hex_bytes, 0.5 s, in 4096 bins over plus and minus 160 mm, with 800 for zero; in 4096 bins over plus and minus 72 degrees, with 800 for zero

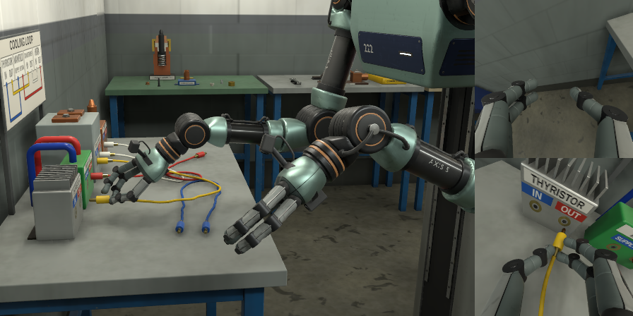R -279 428 1174, -76 63 -17, -47 -34 81, 6, tips 0 -7 145, 12 23 147, -12 10 143. L 2 309 691, -75 57 -33, -12 37 92, 49, tips 0 34 145, 12 -33 146, -12 -32 146. Base. Camera 487, 0 27 96, 100 -1 0

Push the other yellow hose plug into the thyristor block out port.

8808078AF80A8057F6FFF8008008008008008008008008008008008008008008009C4800800800800800800800800800800800800
